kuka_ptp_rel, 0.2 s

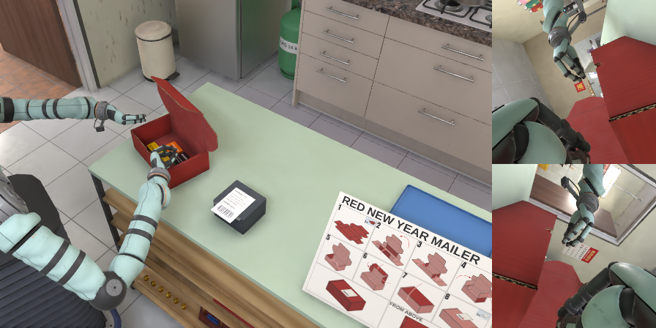R joints 28 45 -30 107 102 -13 -108, 557 -114 129, 92 28 -26, -17 91 37, 0, tips 12 33 105, 18 41 105, 4 42 105. L joints 30 44 -32 108 86 -11 -94, 558 96 129, 93 -27 -26, 17 92 -36, 0, tips 12 -34 104, 18 -43 106, 3 -42 105. Torso joints 234. Base. Camera 129 -1053 1102, 43 56 -71, 80 -60 1

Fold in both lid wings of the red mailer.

R: PTP_REL {A1 -0.47, A2 0.99, A3 1.28, A4 0.70, A5 1.24, A6 -0.94, A7 0.18}
R: GRIP(43.7)
R: SET_thumb({thumb_x -0.5, thumb_y -21.5, thumb_z 0.3})
R: SET_index({index_x 0.0, index_y 23.7, index_z 0.7})
R: SET_middle({middle_x -0.1, middle_y 21.9, middle_z -0.4})
L: PTP_REL {A1 -0.10, A2 1.66, A3 0.45, A4 0.91, A5 1.66, A6 0.05, A7 -0.28}
L: GRIP(45.4)
L: SET_thumb({thumb_x 0.0, thumb_y 21.7, thumb_z 0.4})
L: SET_index({index_x 0.6, index_y -20.5, index_z 0.1})
L: SET_middle({middle_x -0.1, middle_y -19.4, middle_z 0.1})
